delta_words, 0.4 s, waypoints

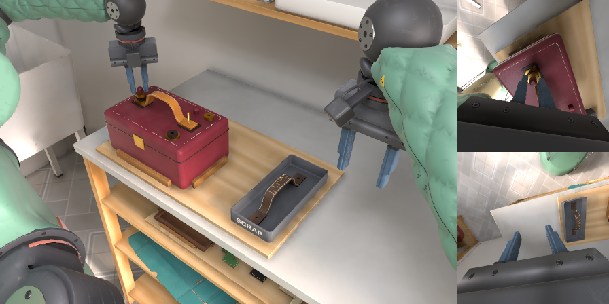R 192 396 451, 0 100 0, -77 0 64, 50. L -232 525 922, 0 100 0, 98 0 18, 21. Camera 708, -1 63 78, 100 1 0

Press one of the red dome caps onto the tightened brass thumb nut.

R right 0 L up 15 tipaway 0
